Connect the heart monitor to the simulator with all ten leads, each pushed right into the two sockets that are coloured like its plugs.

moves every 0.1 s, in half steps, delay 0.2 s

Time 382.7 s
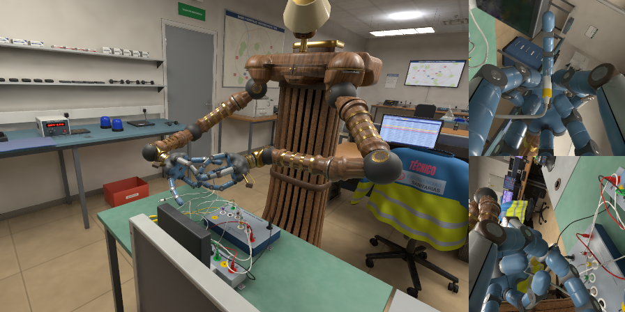C518 R472598466583522449507587548003t500489663i616500677m500512663r384500677e444580603 L476596470409527468523469408027t500523679i524500679m500476679r476500679e618561426

Lt500495500i495500500m500505500r505500500
Lt500495500i495500500m500505500r505500500
Lt500494500i499500500m500505500r505500500
Lt500494500i500500499m500505500r505500500
Lt500498499i497500498m500501499r502500499
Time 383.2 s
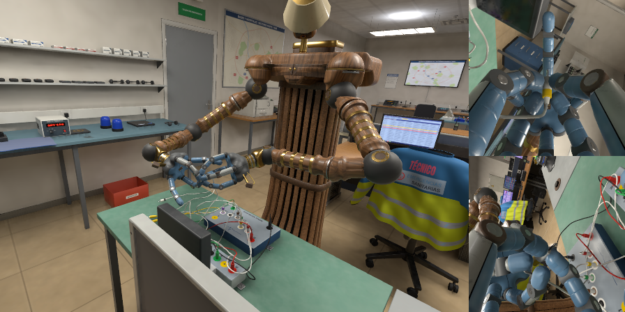C518 R472598466583522449507587548003t500489663i616500677m500512663r384500677e444580603 L476596470409527468523469408014t500516679i518500680m500482679r482500679e618560426

Lt500490493i484500491m500514491r514500491
Lt500481487i472500483m500527482r526500482
Lt500477484i469499479m500532478r531500478
Lt500477484i472497481m499534476r532500476
Li474497482m499533476r533500476
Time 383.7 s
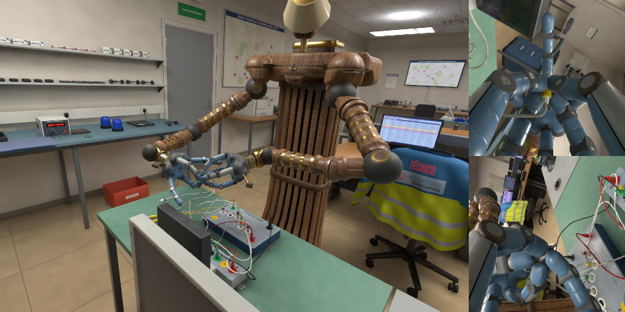C518 R472598466583522448507587548004t500489663i616500677m500512663r384500677e444580603 L476596470409527468523469408008t500512678i511502676m500484678r485500678e618561426

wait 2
Rt500511491m499480483 Lm498533476
Rt500504497m500493495
Rt500499500m500501500
Rt500499500
Rt500498500m500502500 Li474496482m497533476r532499476
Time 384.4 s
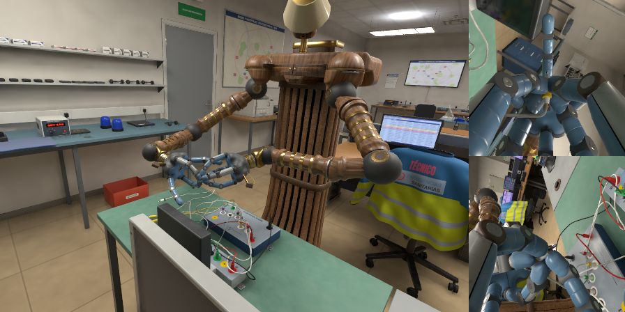C518 R472598466583522448507587548004t500488663i616500677m500512663r384500677e444580603 L476596470410528467524469408006t500511677i510502676m500485677r486501677e618561426

Rt500497500m500502500
Rt500493500i506500497m500506500r495500497
Rt500489501i517500491m500510500r484500491
R502498501t500489501i523500486r479500488
Rt500491502i521500486m500504500r480500488 Lt499479486i475495482r532498476
